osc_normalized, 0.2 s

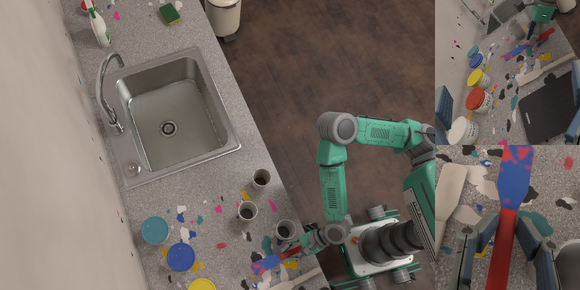R 562 -43 995, 72 12 -68, 17 -99 0, 21. L 497 278 1187, 30 -91 -28, -89 -17 -42, 116. Base. Camera 837 32 2503, -8 -34 -94, -97 24 0

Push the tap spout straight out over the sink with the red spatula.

[0.001, -0.062, 0.284, 0.004, -0.010, -0.010, 0.99, 0.000, 0.000, 0.000, 0.000, 0.000, 0.000, -1.00, 0.000, 0.000, 0.000]
